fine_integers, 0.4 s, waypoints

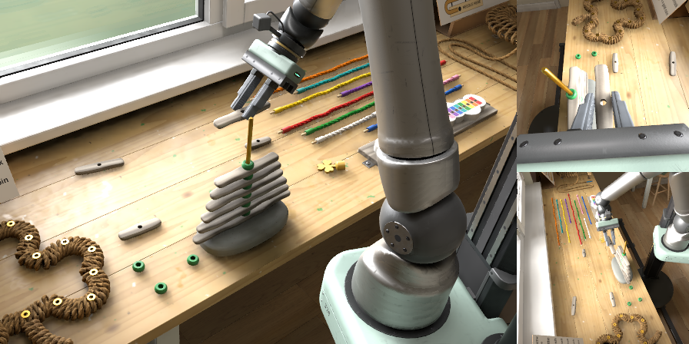R 197 -381 1001, 62 28 -73, 40 -91 0, 24. Base. Camera 449 481 1617, -24 -72 -65, -96 26 7
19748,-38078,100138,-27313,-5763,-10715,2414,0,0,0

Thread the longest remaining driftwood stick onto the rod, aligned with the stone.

20921,-34008,106305,-27276,-5878,-10706,0,-18,-11,0
